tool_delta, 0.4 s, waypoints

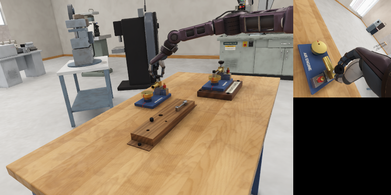R 29 262 1007, 0 100 0, -100 0 5, 24, tips 12 19 104, 20 56 105, 6 56 107, -9 34 56, -18 33 50. Camera 379, -3 35 94, 100 10 0

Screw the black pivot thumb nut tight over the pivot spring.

R499499501500500587482t502515497i499494498m499492496r500500497l500500498
